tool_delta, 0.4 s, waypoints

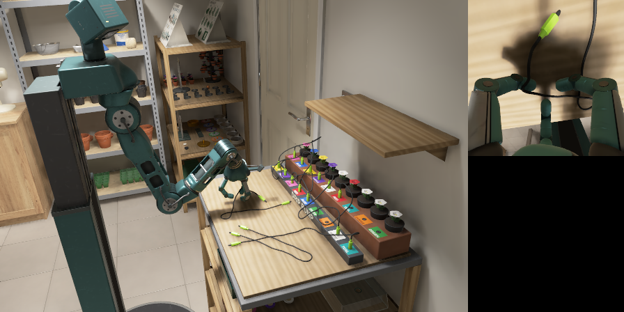R -24 774 1259, 2 100 -1, -45 0 -89, 36, tips 0 -26 137, 22 13 136, -22 13 137. Base. Camera 808, -2 43 90, 100 5 0

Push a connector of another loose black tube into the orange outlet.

R500500500500500500551t500473516i524514516m476514516 B500500500
